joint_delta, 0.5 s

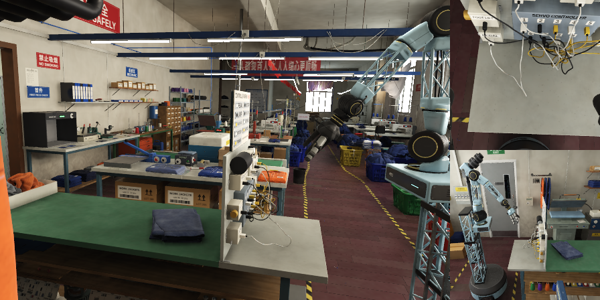R joints 39 -3 33 145 150 -3 -55, 553 -59 468, 57 -11 -82, -19 -98 0, 152, tips 0 -93 176, 30 125 157, 0 90 178, -30 124 157. Torso joints 712. Base. Camera 876 1412 702, 4 -99 -15, -100 -5 3

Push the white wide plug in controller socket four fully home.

done
